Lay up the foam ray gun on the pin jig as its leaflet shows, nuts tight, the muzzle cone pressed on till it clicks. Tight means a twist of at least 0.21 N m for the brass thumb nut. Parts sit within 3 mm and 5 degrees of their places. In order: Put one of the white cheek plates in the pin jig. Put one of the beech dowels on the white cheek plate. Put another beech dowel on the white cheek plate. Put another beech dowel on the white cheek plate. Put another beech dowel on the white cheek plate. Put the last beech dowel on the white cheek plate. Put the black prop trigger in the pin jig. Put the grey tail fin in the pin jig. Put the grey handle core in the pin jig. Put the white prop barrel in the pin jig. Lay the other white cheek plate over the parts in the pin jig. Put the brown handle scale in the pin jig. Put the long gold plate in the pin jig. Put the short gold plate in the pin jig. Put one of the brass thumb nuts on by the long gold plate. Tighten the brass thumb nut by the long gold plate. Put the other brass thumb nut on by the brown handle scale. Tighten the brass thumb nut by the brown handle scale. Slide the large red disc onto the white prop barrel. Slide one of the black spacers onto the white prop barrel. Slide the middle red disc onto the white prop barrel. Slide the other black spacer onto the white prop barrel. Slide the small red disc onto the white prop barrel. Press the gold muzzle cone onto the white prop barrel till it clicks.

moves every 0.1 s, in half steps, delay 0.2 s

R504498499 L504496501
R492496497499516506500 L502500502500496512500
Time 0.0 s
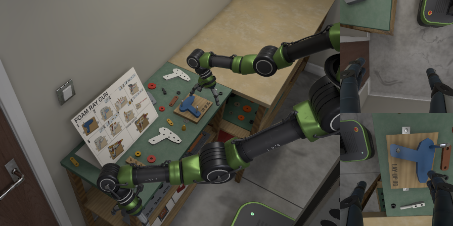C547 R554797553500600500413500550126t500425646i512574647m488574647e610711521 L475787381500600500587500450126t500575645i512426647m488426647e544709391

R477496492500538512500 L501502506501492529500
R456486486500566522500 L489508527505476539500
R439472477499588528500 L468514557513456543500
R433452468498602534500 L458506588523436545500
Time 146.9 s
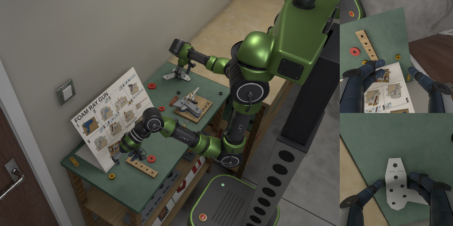C547 R529817621498600499430498429056t500463645i512536647m488536647e590754561 L464777440475597504423482439049t500534645i512468646m488468647e568765443

hold
Rt500504501i500495500m500496500
Rt500505500m500495500
Ri500494500m500495500
Rt500505500i500494500m500495500
Rt500505500i500494500m500495500
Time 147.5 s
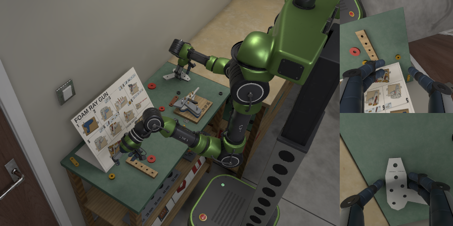C547 R529817621499600499430498429051t500465646i512532647m488533647e590754561 L464777440475597504423482439049t500534645i512468646m488468647e568765443

Rt500505500i500494500m500495500
Rt500505500i500494500m500494500
Rt500501500i500499499m500494500
Rt500504499i500496499m500497499
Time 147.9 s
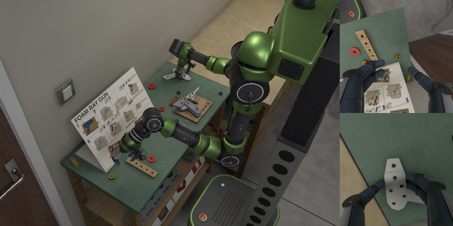C547 R529817621499600499430499429043t500467646i512526647m488527647e590754561 L464777440475597504423482439049t500534645i512468646m488468647e568765443

Rt500511498i500492498m500494498
Rt500517496i500488497m500490497
Rt500517496
Rt500517496i500487497m500489497
R502494498i500487496
R502486498
R502474498
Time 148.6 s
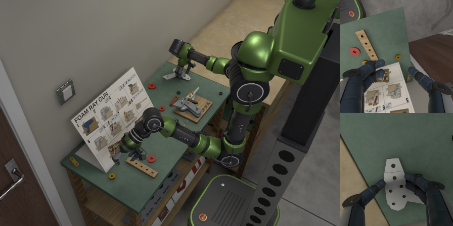C547 R529817621499600499430498429040t500468645i512525647m488526647e590754561 L464777440475597504423482439049t500534645i512468646m488468647e568765443

R502466498
R502472498
hold
hold
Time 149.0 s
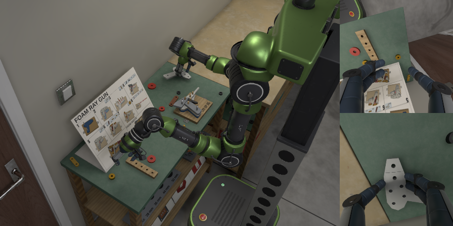C547 R529813621498600499430498429040t500469645i512525647m488526647e590754561 L464777440475597504423482439049t500534645i512468646m488468647e568765443

R500496500
hold
hold
hold
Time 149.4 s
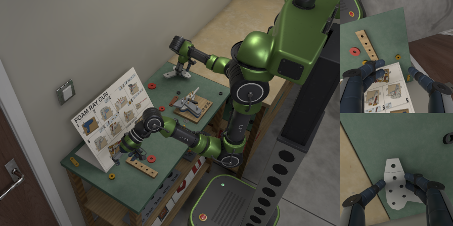C547 R529812621499600499430498429040t500469645i512525647m488526647e590754561 L464777440475597504423482439049t500534645i512468646m488468647e568765443

L510502522518484511500t500505500i500495500m500495500
L520504548539468521500t500513500i500487500m500487500
L536506583556462526500t500520500i500479500m500479500
L548504610564464527500t500525500i500475500m500475500
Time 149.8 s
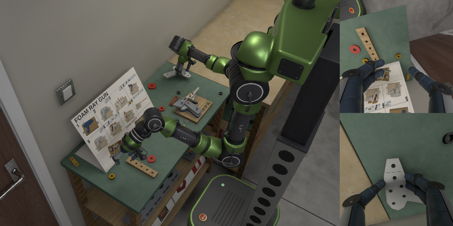C547 R529812621499600499430498429040t500469645i512525647m488526647e590754561 L465777443469595510429484432059t500539645i512463647m488463647e572765443

L557500626565470524500t500526500i500475500m500473500
L560496630566476520500t500519500i500479499m500483500
L564492631564480515500t500512500i500488499m500488499
L569490628565484511500
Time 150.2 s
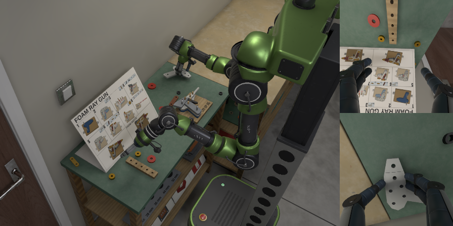C547 R529812621499600499430498429040t500469645i512525647m488526647e590754561 L473777464452580535445503417120t500569645i512432647m488432647e587763438

L573488627566486507500
L578486625568488504500
L582484622569490500500
L587482621572490496500
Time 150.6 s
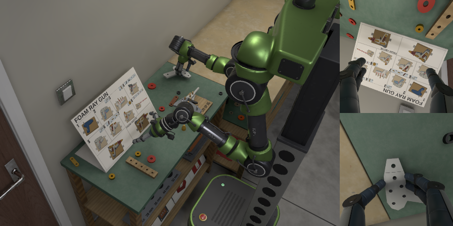C547 R529812621499600499430498429040t500469645i512525647m488526647e590754561 L484775487443559557452532418126t500574646i512427646m488427646e596759427

L591482617573490490500
L594484614576490485500
L598486611579490477500
L605490608584488470500
